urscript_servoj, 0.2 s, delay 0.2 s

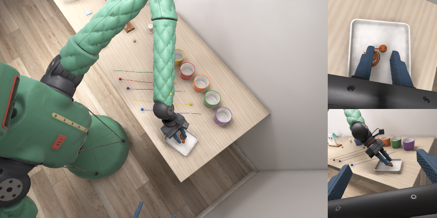R joints 41 52 -23 123 127 -52 138, 636 -155 1024, 5 100 -7, 100 -4 4, 110. L joints -46 134 39 136 58 -38 -107, 650 151 837, 52 -30 -80, -49 -87 1, 28. Torso joints 457. Camera 628 -24 1781, -10 29 -95, 95 31 -1
servoj([0.7198, 0.9042, -0.4065, 2.1494, 2.2108, -0.9052, 2.4149]) # right
rq_move(0) # right
servoj([-0.8048, 2.3330, 0.6827, 2.3667, 1.0161, -0.6623, -1.8652]) # left
rq_move(189) # left
set_torso([0.457])

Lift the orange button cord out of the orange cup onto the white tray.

servoj([-0.5827, 2.2887, 0.6369, 2.4170, 1.2769, -0.6579, -2.0352]) # left
rq_move(93) # left
